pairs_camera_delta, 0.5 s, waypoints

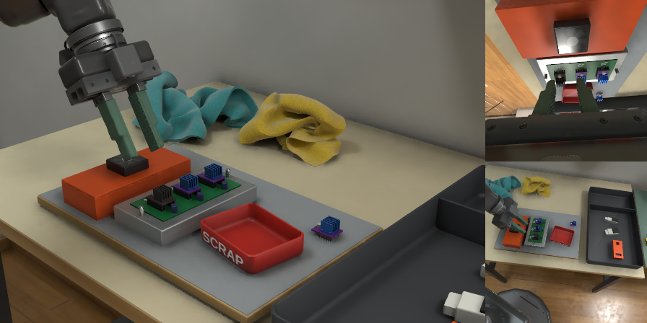R -124 -20 848, 38 92 1, 69 -30 66, 30. Camera 431, 0 -91 -41

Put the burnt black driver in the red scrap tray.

position x=+26 y=+22 z=-37 rotation rx=+0.4 ry=+0.0 rz=+0.1
